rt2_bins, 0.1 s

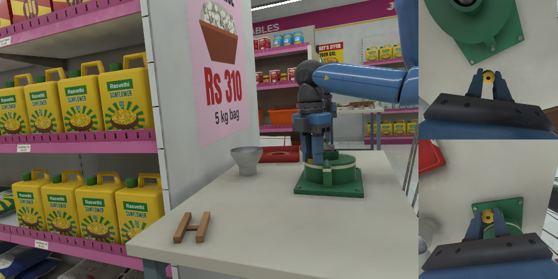R 331 -133 959, 1 0 -100, -100 -3 -1, 25. L 338 135 950, 0 0 -100, -79 61 0, 25. Base. Camera 246 954 1140, 43 -89 -14, -90 -42 -9

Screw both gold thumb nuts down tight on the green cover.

0 124 134 131 127 128 143 218 124 123 132 128 127 141 217 128 128 128
